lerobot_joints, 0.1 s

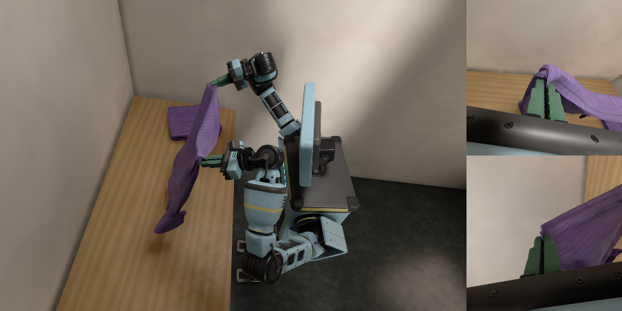R joints 127 44 -52 100 75 -101 -48, 449 -241 746, 86 14 -49, -48 -9 -87, 3. L joints 130 30 -58 98 71 -101 53, 454 131 742, 85 -15 -50, -18 -98 0, 4. Torso joints 512. Base. Camera 465 612 1436, -11 -60 -80, -99 -2 16
{"right_j1.pos": 127.2, "right_j2.pos": 43.6, "right_j3.pos": -52.5, "right_j4.pos": 100.4, "right_j5.pos": 75.0, "right_j6.pos": -101.0, "right_j7.pos": -47.6, "right_grip.pos": 2, "left_j1.pos": 130.0, "left_j2.pos": 29.8, "left_j3.pos": -57.8, "left_j4.pos": 97.7, "left_j5.pos": 71.4, "left_j6.pos": -101.3, "left_j7.pos": 53.1, "left_grip.pos": 4, "t1.pos": 511.8, "forward.pos": 0.0, "left.pos": 0.0, "turn_left.pos": 0.0}

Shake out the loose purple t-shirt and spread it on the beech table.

{"right_j1.pos": 127.5, "right_j2.pos": 42.5, "right_j3.pos": -52.7, "right_j4.pos": 97.7, "right_j5.pos": 74.6, "right_j6.pos": -100.8, "right_j7.pos": -49.2, "right_grip.pos": 0, "left_j1.pos": 130.0, "left_j2.pos": 29.0, "left_j3.pos": -57.9, "left_j4.pos": 95.1, "left_j5.pos": 71.1, "left_j6.pos": -100.8, "left_j7.pos": 51.4, "left_grip.pos": 0, "t1.pos": 511.6, "forward.pos": 0.0, "left.pos": 0.1, "turn_left.pos": 0.0}
